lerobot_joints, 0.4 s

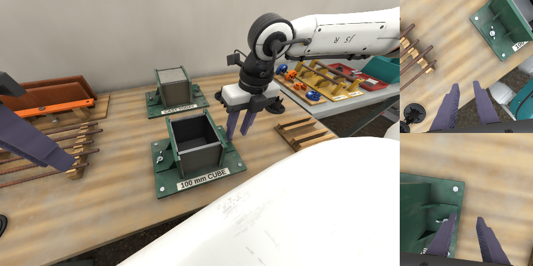R joints 134 70 -123 133 -74 87 70, 321 -282 845, 1 1 -100, -21 -98 -1, 40. L joints 138 32 -106 110 -49 89 29, 347 112 984, 0 0 -100, -67 -74 0, 28. Torso joints 213. Base. Head -30 50. Camera 137 -39 1177, 56 -32 -77, -50 -87 0
{"right_j1.pos": 134.2, "right_j2.pos": 70.3, "right_j3.pos": -123.4, "right_j4.pos": 132.9, "right_j5.pos": -74.1, "right_j6.pos": 86.7, "right_j7.pos": 70.1, "right_grip.pos": 32, "left_j1.pos": 138.2, "left_j2.pos": 32.5, "left_j3.pos": -105.9, "left_j4.pos": 109.8, "left_j5.pos": -48.6, "left_j6.pos": 88.6, "left_j7.pos": 28.7, "left_grip.pos": 22, "t1.pos": 212.6, "forward.pos": 0.0, "left.pos": 0.0, "turn_left.pos": 0.0, "pan.pos": -30.0, "tilt.pos": 49.9}

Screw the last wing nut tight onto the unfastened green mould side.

{"right_j1.pos": 132.1, "right_j2.pos": 68.5, "right_j3.pos": -119.4, "right_j4.pos": 138.5, "right_j5.pos": -72.8, "right_j6.pos": 86.2, "right_j7.pos": 77.4, "right_grip.pos": 31, "left_j1.pos": 138.2, "left_j2.pos": 32.5, "left_j3.pos": -105.9, "left_j4.pos": 109.8, "left_j5.pos": -48.6, "left_j6.pos": 88.6, "left_j7.pos": 28.7, "left_grip.pos": 22, "t1.pos": 212.6, "forward.pos": -0.1, "left.pos": -0.1, "turn_left.pos": 0.0, "pan.pos": -30.0, "tilt.pos": 49.9}
